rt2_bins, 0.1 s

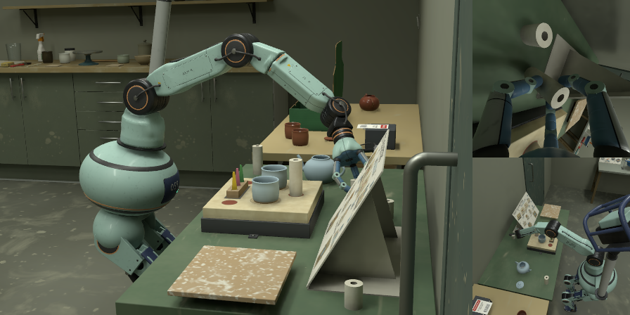R 674 -273 848, 31 -63 -71, -18 -77 61, 33, tips 0 -24 145, 19 10 145, -24 12 146. Base. Camera 769 -2018 1362, -24 94 -24, 97 24 -3

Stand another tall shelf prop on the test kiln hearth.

0 128 128 136 128 128 128 224 128 128 128 128 128 128 128 128 128 128 128 128
